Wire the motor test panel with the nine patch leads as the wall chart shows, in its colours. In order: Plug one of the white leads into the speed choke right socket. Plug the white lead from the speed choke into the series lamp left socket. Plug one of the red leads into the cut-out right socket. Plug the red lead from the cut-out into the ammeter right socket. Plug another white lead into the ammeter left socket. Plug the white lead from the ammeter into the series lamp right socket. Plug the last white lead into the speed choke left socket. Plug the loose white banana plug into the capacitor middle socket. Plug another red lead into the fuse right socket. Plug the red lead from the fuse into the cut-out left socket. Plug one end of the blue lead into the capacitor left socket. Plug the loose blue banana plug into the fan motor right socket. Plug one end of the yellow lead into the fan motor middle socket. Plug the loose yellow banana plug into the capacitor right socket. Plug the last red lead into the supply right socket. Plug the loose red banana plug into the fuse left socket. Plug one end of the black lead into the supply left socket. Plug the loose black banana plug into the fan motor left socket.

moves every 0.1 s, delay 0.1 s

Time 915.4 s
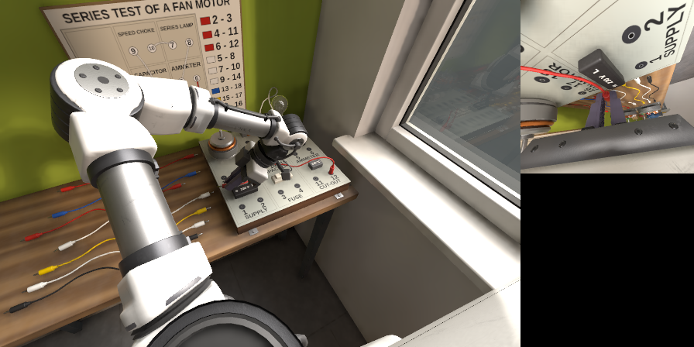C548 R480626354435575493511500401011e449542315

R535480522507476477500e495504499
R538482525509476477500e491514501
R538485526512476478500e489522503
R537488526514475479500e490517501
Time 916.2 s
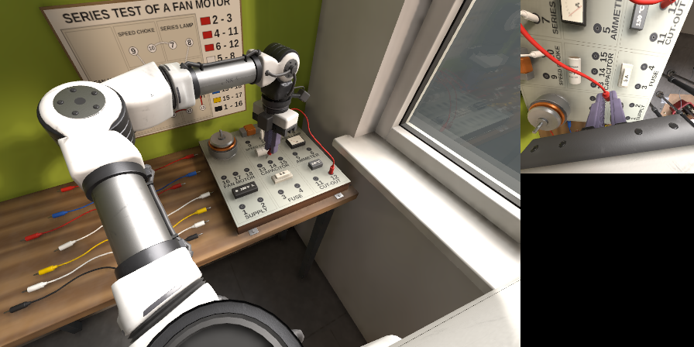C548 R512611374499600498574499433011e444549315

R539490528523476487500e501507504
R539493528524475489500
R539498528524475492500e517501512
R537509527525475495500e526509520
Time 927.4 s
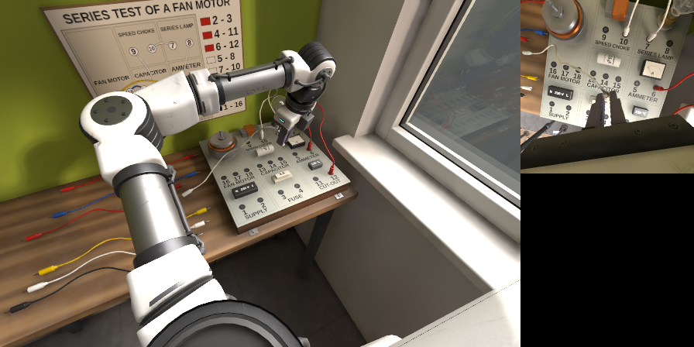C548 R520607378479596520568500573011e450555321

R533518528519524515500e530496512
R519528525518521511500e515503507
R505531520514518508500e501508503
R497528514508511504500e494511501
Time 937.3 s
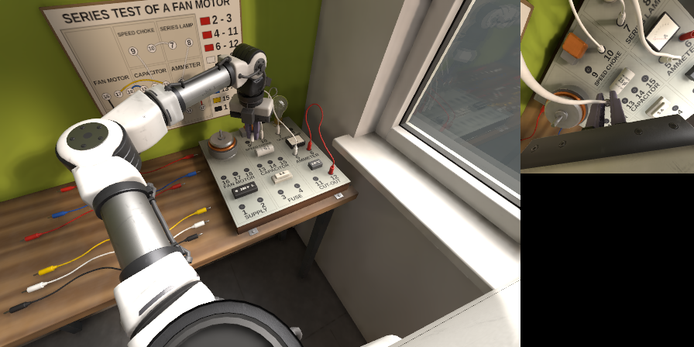C548 R499615394503599511598499479011e439564316

R545483534517468500500e536485519
R546485535517468502500e547484522
R544489537517468504500e557486523
R540500539517468506500
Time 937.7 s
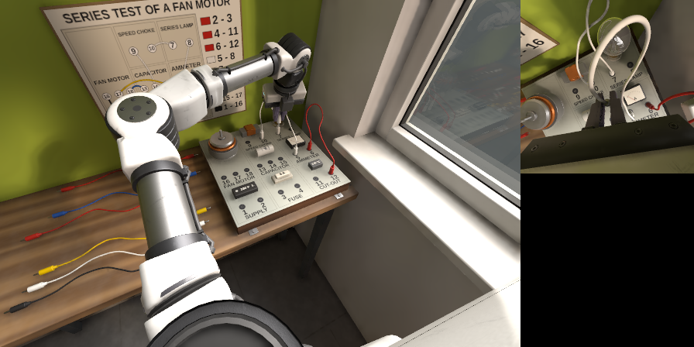C548 R519609409492594533596499526011e455558325

R533513540515468508500
R518526532513472508500
R503532522510479507500
R494528513506488505500
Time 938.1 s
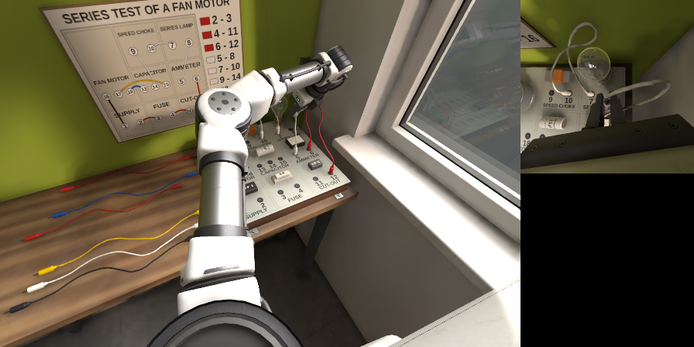C548 R531616423466585541576499565011e484561334

R494521508
R496511504e502504501
Re500499500
hold
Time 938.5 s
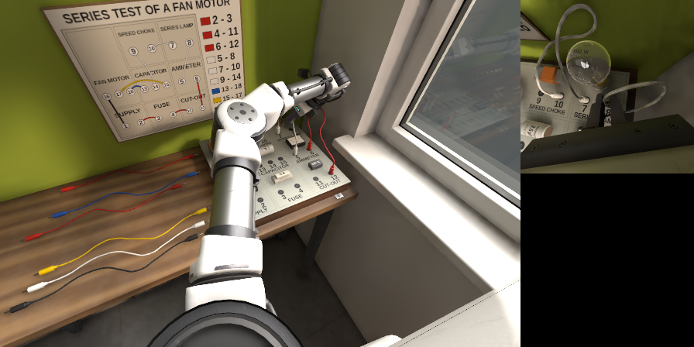C548 R529623426461582542572499570011e490567335

hold
R500506500
R500511499
R500510499499500501500
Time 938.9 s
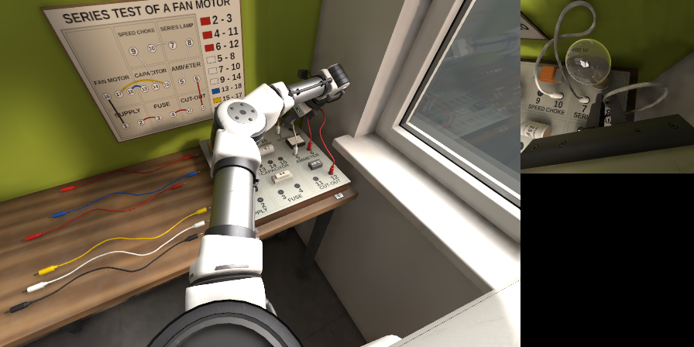C548 R529625426461582542572499570011e490567335

R500507500
R500506500500500500500
R500507500
hold
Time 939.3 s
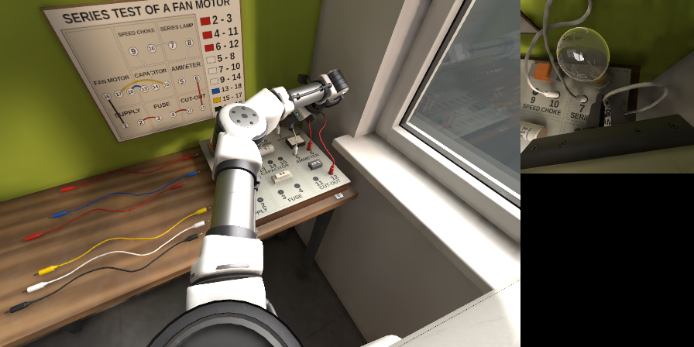C548 R529628426460582541572500570011e491569336

hold
hold
R500507500
R500512500
R500516501
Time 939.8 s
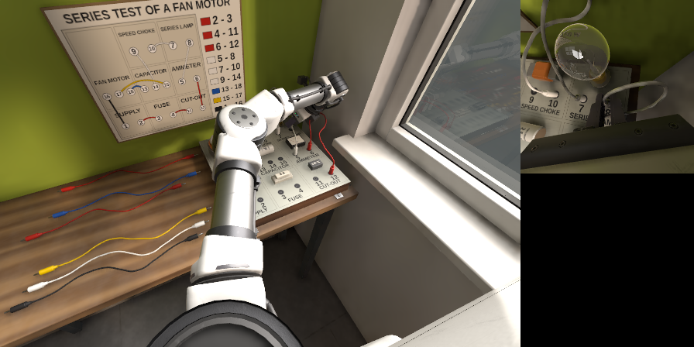C548 R529629426460582541572500570011e491569336

R500517501
R500517501
R500513500
R500505500
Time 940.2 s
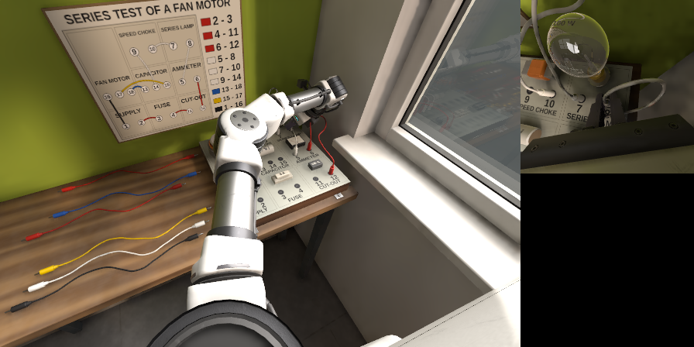C548 R529631426460581542572500570011e491571336

R500500500e500496500
R500498500e501494500
hold
hold
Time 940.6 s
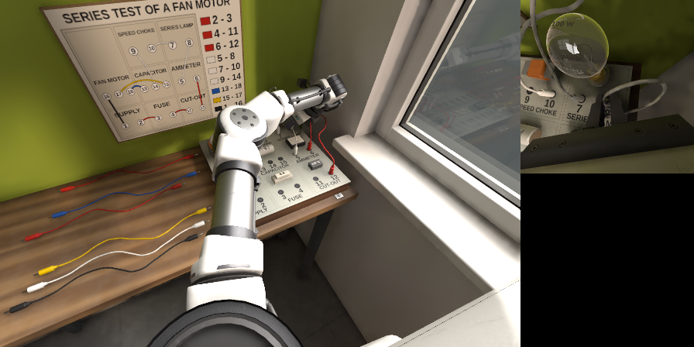C548 R529631426460582541572500570011e491570335

hold
R500498500500500500510
hold
hold
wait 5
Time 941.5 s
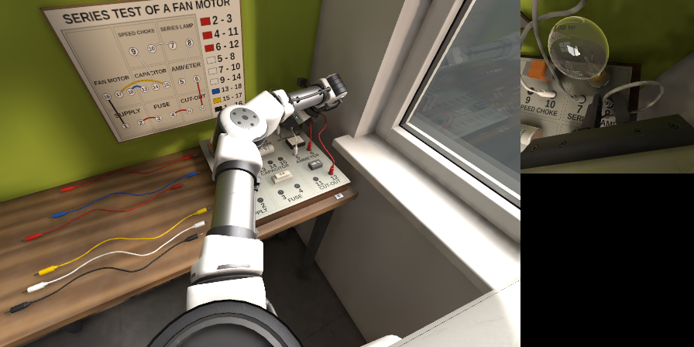C548 R529630426460582541572500570021e491570336

R503497498
R507488494
R508474492
R506460493
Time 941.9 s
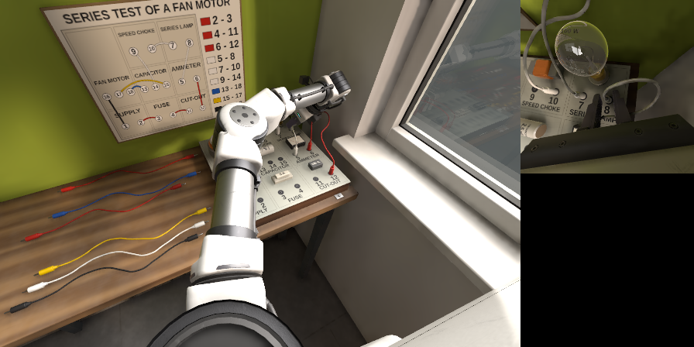C548 R531627424460582541572500570021e491568335

R502449494498497497500e503475497
R500442492494492493500e509473495
R494442485491489490500e504473494
R485448475490489489500
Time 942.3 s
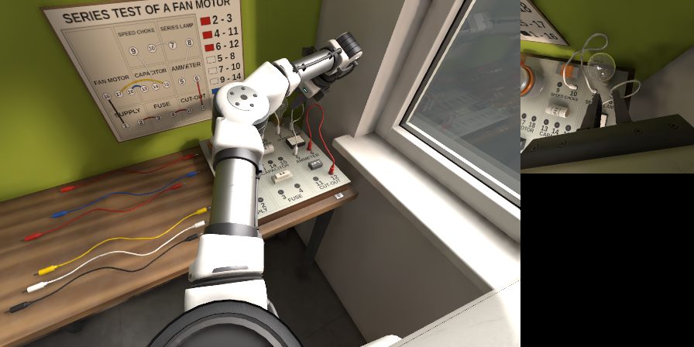C548 R531604421463587533566499575021e492558334

R474460466491488488500
R464476457491488488500
R459492452491488488500e433493483
R457503451492488487500e430500479
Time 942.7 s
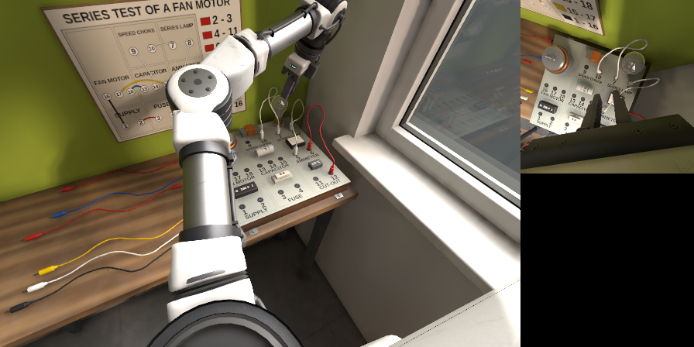C548 R519589405475596516553500585021e478550330

R457508451493488486500e431506475
R457509451493488486500e433511469
R457510452493488486500e437516465
R458510452494488486500e440519460
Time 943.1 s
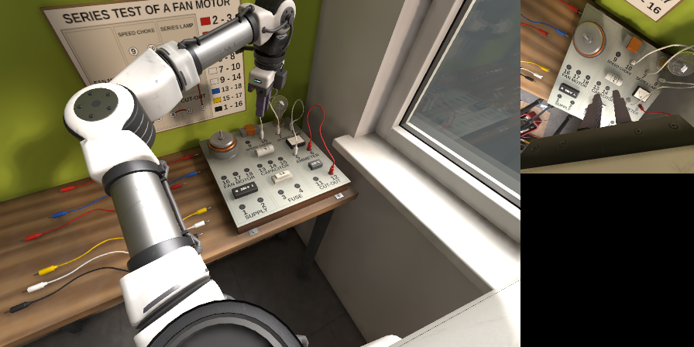C548 R501591385493600504537499593021e448551319

R458510452495488486500e443521454
R458509452495488485500e447524449
R459509452496488485500
R459510452497488485500
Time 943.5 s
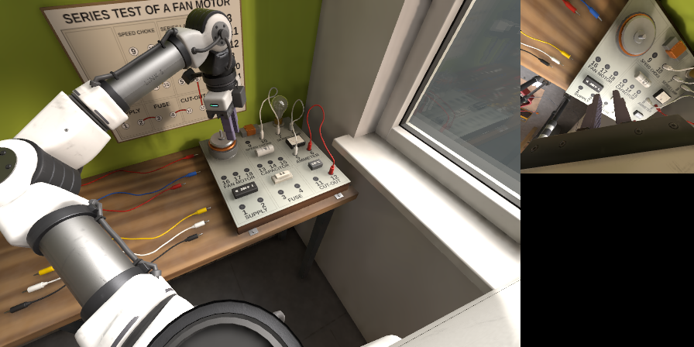C548 R483595365514599498520499598021e424560300

R459510452497488485500
R459511453498488485500e471532433
R461515455499489486500
R463522457499489486500
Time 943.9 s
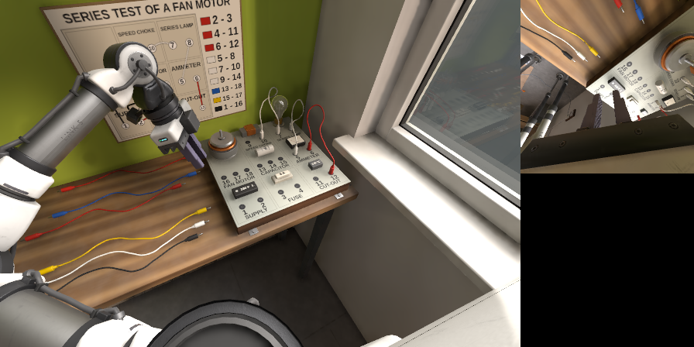C548 R465599345535594499503499600021e408573273

R468532462500489485500
R474544469501488485500
R482548479501489487500
R491547489501492489500e513543466
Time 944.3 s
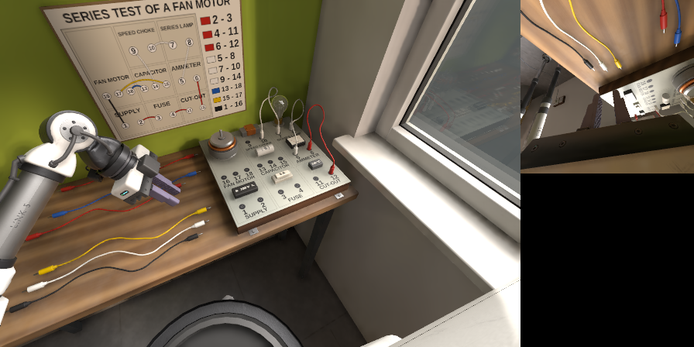C548 R452614330554584508486500599021e405594245

R497539496501495493500
R499528499500497497500
R499517500
hold
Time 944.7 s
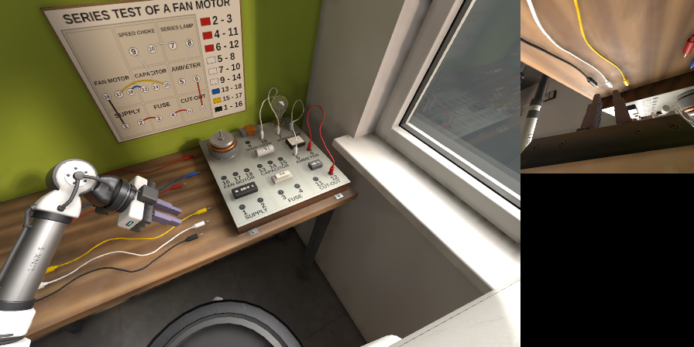C548 R450629329561578513479501598021e409609235

R500501500
hold
R500500500
R504502501501498499503
R510504503502495498500
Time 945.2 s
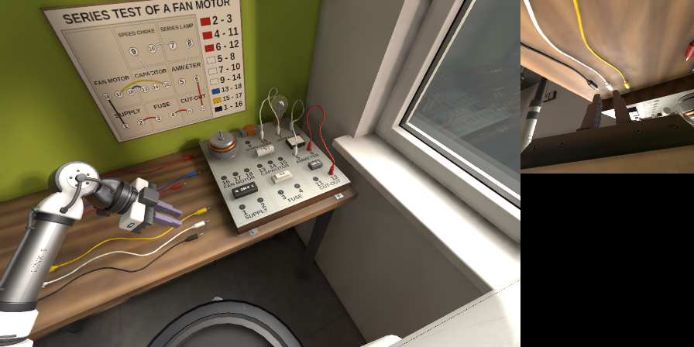C548 R450630329561578513479501598021e410610234

R517508506502491496500
R523513508502488493500
R521517507502488493500
R513517504502491495500
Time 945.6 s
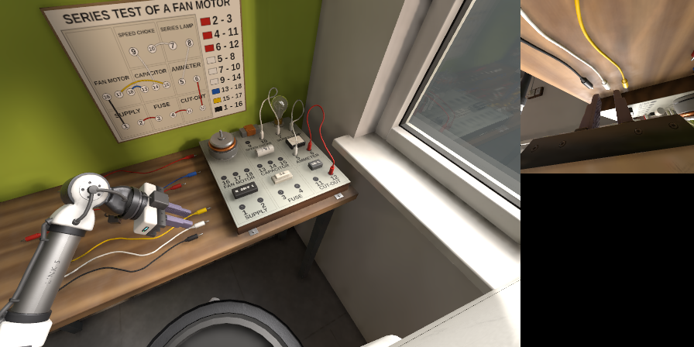C548 R457633331563574522467500594024e413617231

R505516502502495497500
R502514501
R500510500
R500505500
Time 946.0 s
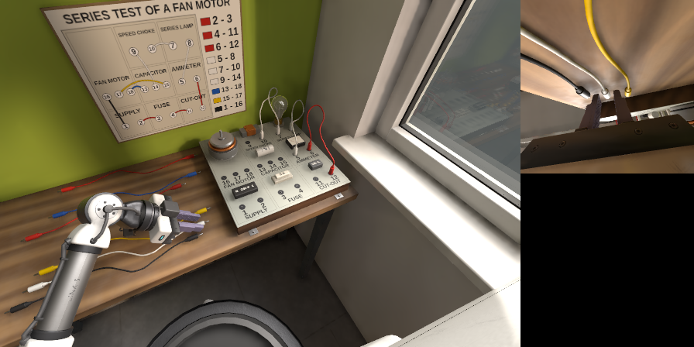C548 R461640332565570530459500591024e418625228

hold
hold
R499503499499500501476
hold
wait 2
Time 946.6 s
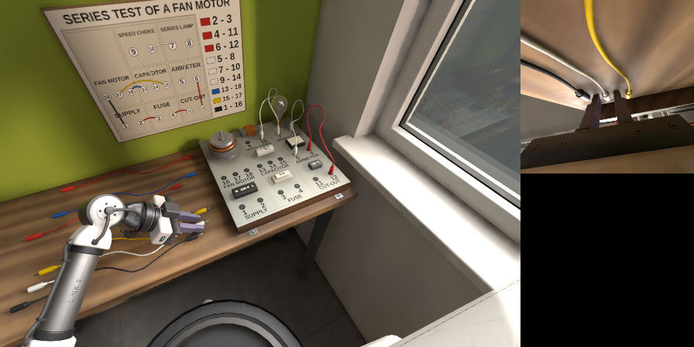C548 R461641332565570530459500591024e418625228

hold
R499503501
hold
hold
hold
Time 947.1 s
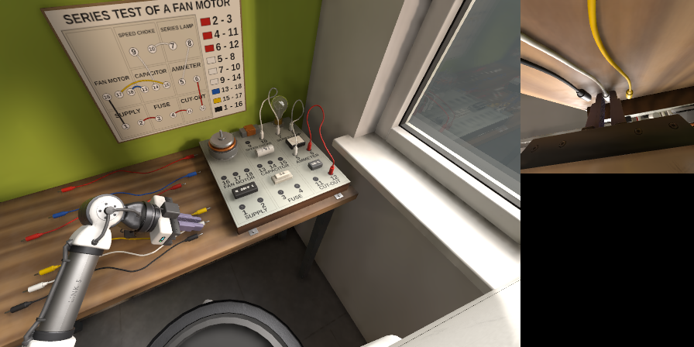C548 R461641332565570529459500591011e418625228

hold
R500493503e494492503
R501482505499502503500
R506474511497509509500
R511472520495516515500
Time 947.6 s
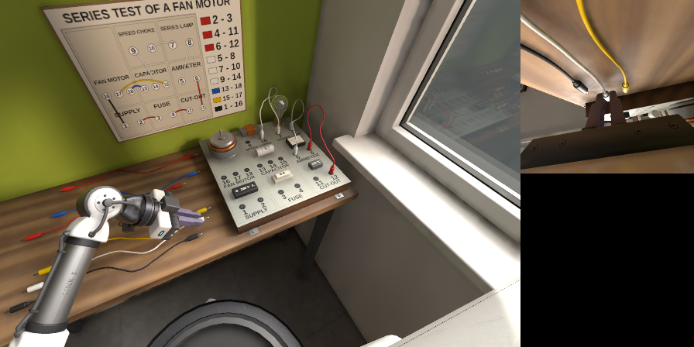C548 R461636333563573527462500592011e416621229

R516472530494521520500
R519474536495523523500
R521476539498524524500e501440585
R522479540500525525500e514442581
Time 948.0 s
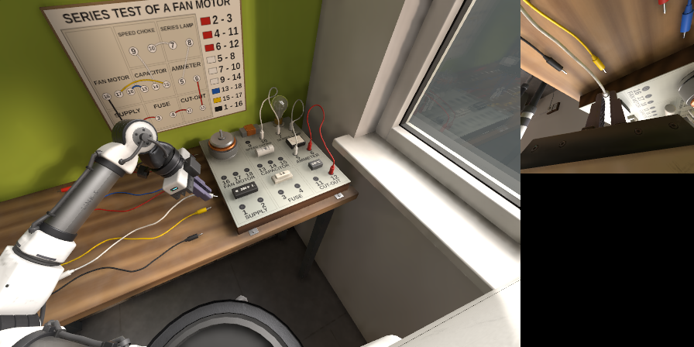C548 R468624346543590503493500600011e407599260

R523480541502524525500e523448573
R523481541505524524500e530454564
R522482541507524524500
R522482541509524523500
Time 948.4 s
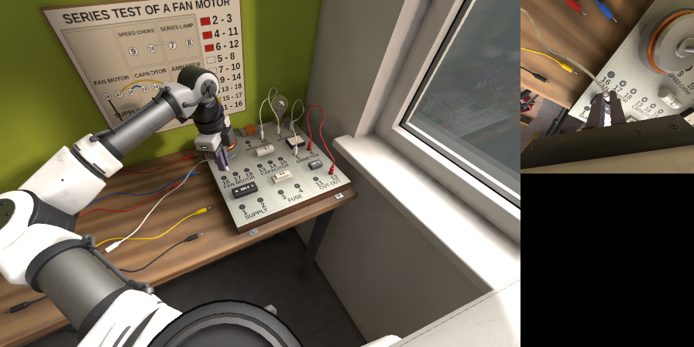C548 R478616364507600498529499596011e416576292

R522483541511525522500
R521485542513525522500e534472531
R519490544515524520500e530477524
R517497546517524519500e523486517
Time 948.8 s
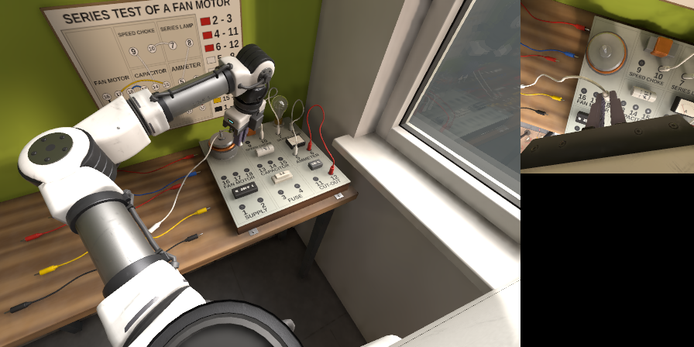C548 R488609382477596518562500579011e432563310

R512509545518525517500e514497511
R506519542519524515500e503506504
R500526534518521511500e494511498
R496529524515517508500
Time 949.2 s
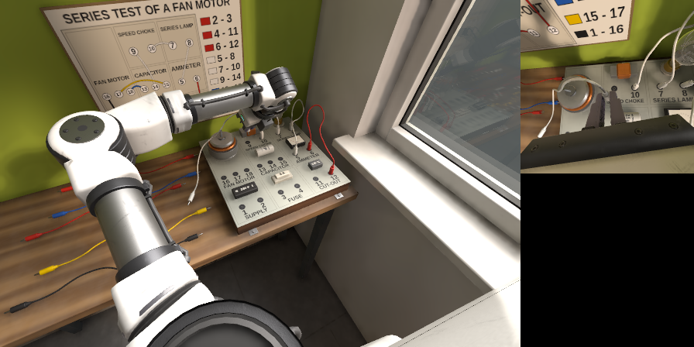C548 R493613400468579552585500553011e439560315

R494526515509510504500
R495521509503504501500
R496512505
hold
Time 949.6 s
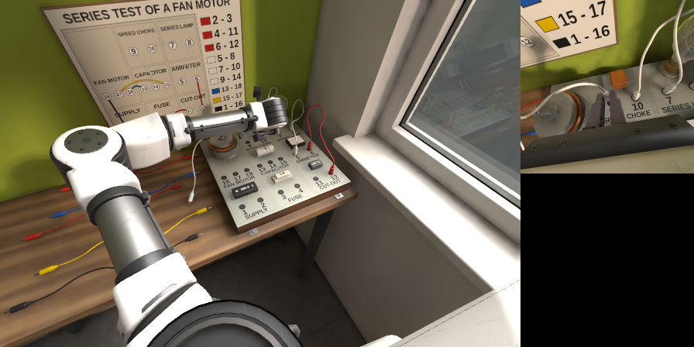C548 R491622407471571564591500542011e437565314

hold
hold
R501506499
R502510498
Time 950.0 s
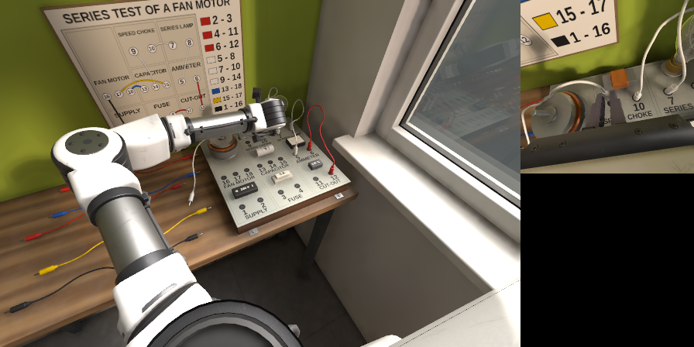C548 R491623407471571564591499542011e436566314

R502509498
R501506499
R500506500
R500507500e501501501
